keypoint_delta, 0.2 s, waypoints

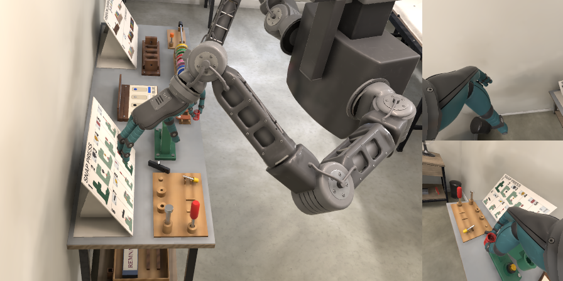R 75 1098 1416, 18 97 -18, -69 -1 -72, 10, tips 16 30 124, 16 64 125, 7 45 63, -10 43 56. L -49 677 754, 0 100 0, 90 0 43, 96, tips 15 12 123, 21 -106 124, 4 -106 125, -13 -107 122. Base. Camera 1319, 8 65 75, 99 -12 0

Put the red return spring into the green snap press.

R508487554493500490506500505t501512497i501489497m500500500r500500500 L500500500
